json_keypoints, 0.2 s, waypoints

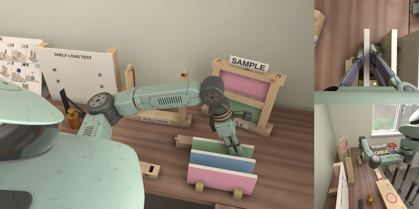R 558 -442 82, -6 -42 -91, -99 14 0, 11. Base. Camera -24 -234 708, 79 8 -61, 9 -100 -2
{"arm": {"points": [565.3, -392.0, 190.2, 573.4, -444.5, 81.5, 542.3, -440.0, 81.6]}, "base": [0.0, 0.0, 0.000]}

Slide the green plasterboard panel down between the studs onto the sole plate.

{"arm": {"points": [565.0, -391.0, 200.5, 568.0, -443.2, 92.1, 548.2, -440.5, 92.0]}, "base": [0.0, 0.1, 0.000]}
